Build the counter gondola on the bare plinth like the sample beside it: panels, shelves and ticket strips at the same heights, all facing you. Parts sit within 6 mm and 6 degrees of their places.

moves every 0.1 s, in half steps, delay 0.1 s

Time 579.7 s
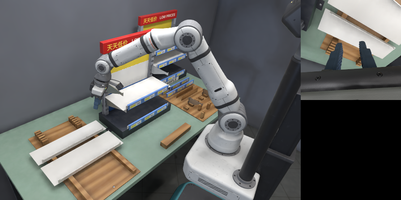C535 R447678471480598500498500400030e537574455

R472592393497432505500
R475592390497432505500
R477592389497436505500
R480590391497442505500
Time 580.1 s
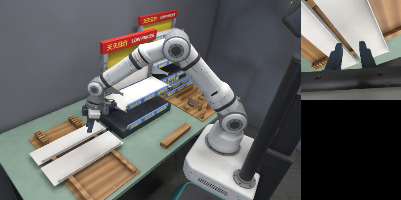C535 R441697449480597489545499410030e526584449

R483582400497452503500
R485574412499464503500
R489556436499478503500
R492538458499490503500
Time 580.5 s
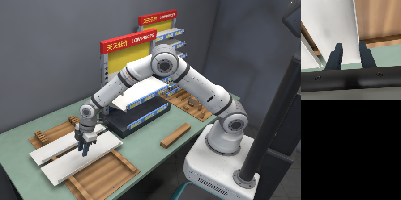C535 R438714430482597482570500428030e517595442

R495516480498496501500
hold
R500500500500500500500
hold
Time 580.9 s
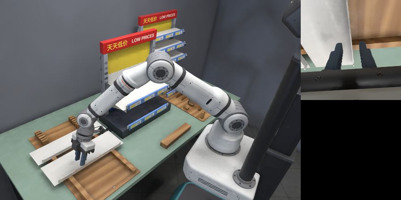C535 R437717426483597481572499430030e516597440

hold
R507508508503500497500
R517516518506500494500
R529530528511500490500
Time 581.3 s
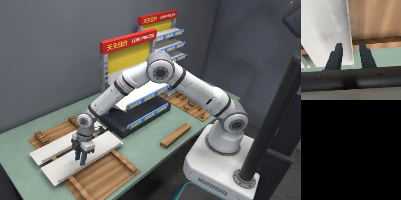C535 R438718427484597483572500430030e516597441

R536538536514500487500
R539542540516500486500
R536538538514502487500
R529528528511500490500
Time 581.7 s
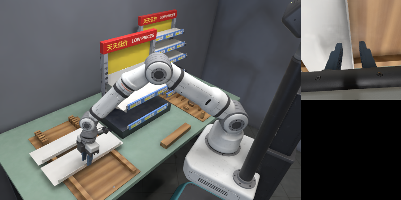C535 R445725434492599492572500430030e514600441

R519518519506500494470
R509508508503500497500
R503502503
hold
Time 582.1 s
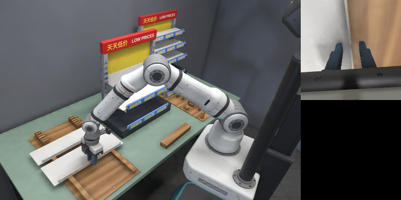C535 R448729437496600496571500430022e513601442

hold
hold
hold
hold
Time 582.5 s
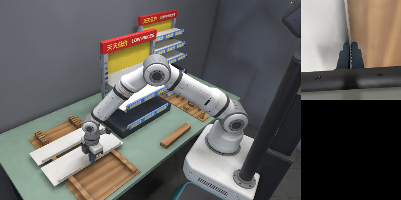C535 R448729437497600496572500430003e513601442

hold
R500494500
R500486500
R500466500
R500444500
R500414500
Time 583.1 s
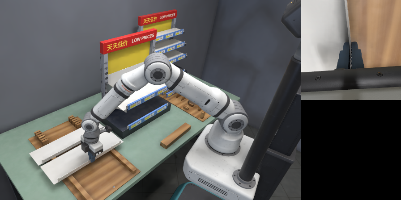C535 R448723437497600496571499430003e516598442

R502392499
R506374500
R511366502503498501500
R515362506
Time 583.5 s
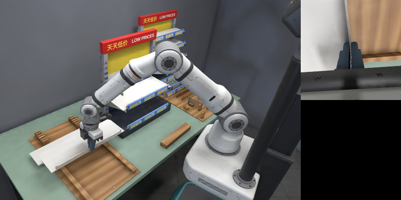C535 R449700438497600496572500430003e526584442

R518362509501496502500
R525364517
R532368525503498501500
R543376538503498501500
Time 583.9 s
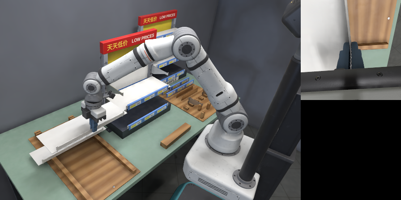C535 R454672441496600497573501432003e540571444

R553386550503498501500
R566404564503498501500
R576422575503498501500
R584446586
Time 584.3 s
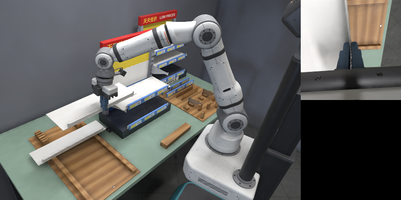C535 R466653452495600498574502433003e557561448

R589462594
R593480599
R595490601
R594498601503502501500
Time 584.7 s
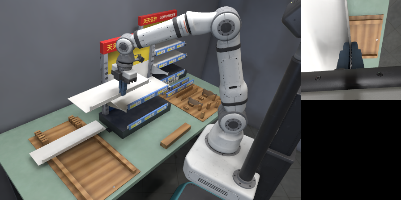C535 R485647472495600497574502433003e573555452

R592504604
R588510605502502499500
R585514608502504499500
R576516612
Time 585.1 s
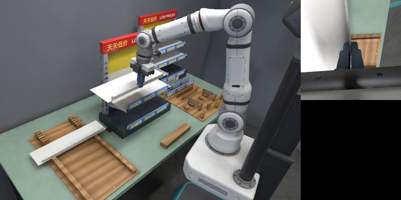C535 R503649492495600497573502432003e583553454

R567520617
R547526619502502499500
R526532620
R499536610
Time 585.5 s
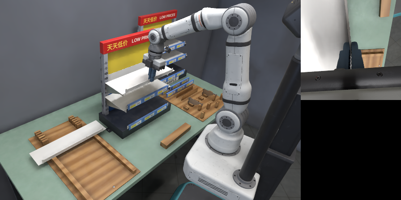C535 R514654515495600497572502431003e581555461

R484538596501502502500
R476534572
R477524546
R486512522
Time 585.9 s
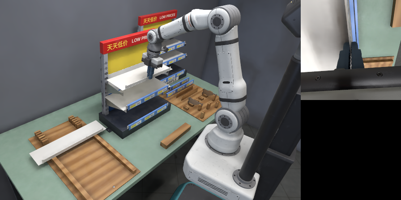C535 R511660530495600497571502430003e573559472

hold
hold
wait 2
R496500501
R495502504
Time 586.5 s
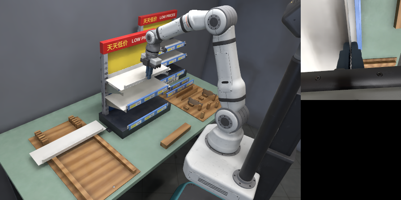C535 R510661531495600497571502430003e572560473

R494506506503500501500
R492508507
R493512504
R493514504
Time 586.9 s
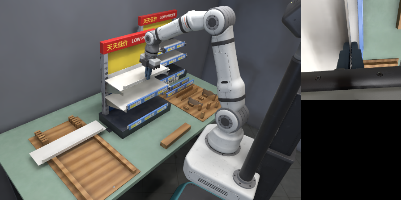C535 R508663532495600498572503430003e570561475

R497516503
R499516503
R500514500
R500510500
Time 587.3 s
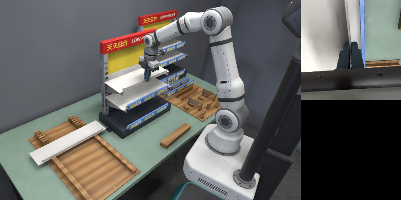C535 R508667533494600498572503430003e569562476

hold
hold
R502502499500500500521
hold
hold
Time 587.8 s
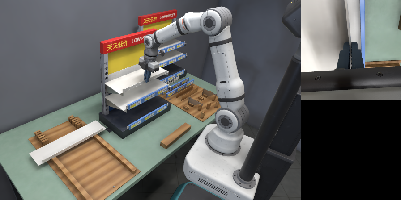C535 R508667533495600498572502430004e568562476

R500502500
hold
hold
hold
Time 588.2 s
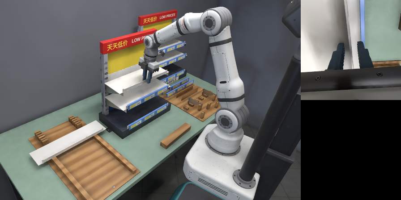C535 R508668533494600498572503430024e568562477

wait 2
R500490500
R503480501
R510466511
R521456525500500500508
R537450547
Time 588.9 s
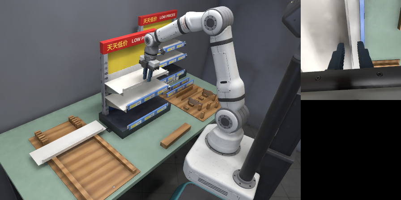C535 R509663534494600498572503430024e571561475

R557452567498500501500
R574460587496500501500
R583472601496500501500
R585490606496500501500
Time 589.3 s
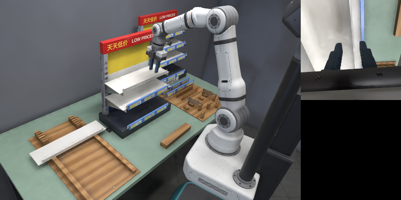C535 R521654548493600496572502430032e576561481

R583508607496500501500
R578532606494500502500
R573554602494498502500
R564576596495500504500
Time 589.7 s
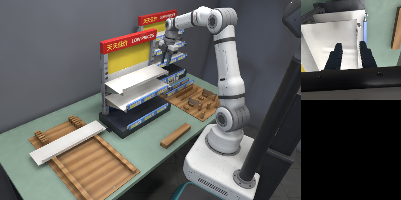C535 R538657570492599493572501430032e579568496

R557590588497500503500
R550602580497500503500
R545610576497500503500
R542616573497500503500
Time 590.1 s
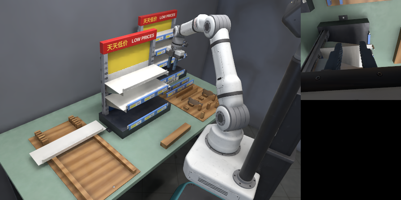C535 R549676587489599489572500431032e580581514

R541616571497500503500
R541616571497500503500
R540614569
R538608563499502503500
